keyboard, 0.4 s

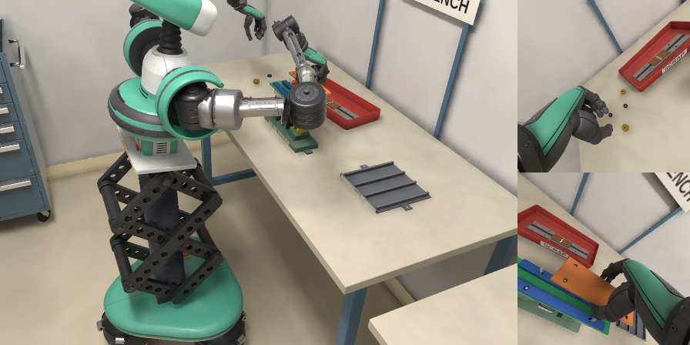R 185 675 1458, 1 100 0, 92 -1 39, 51, tips 16 13 124, 23 78 125, 7 79 125, -10 42 56, -22 41 51. L 1 678 1872, 0 100 1, -91 1 -41, 22, tips 14 -29 124, 21 -65 125, 4 -65 125, -13 -66 121, -28 -68 109. Base. Camera 1750, 1 58 81, 100 -2 0

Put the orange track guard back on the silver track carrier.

R> a28 f19 w34 q1 x15
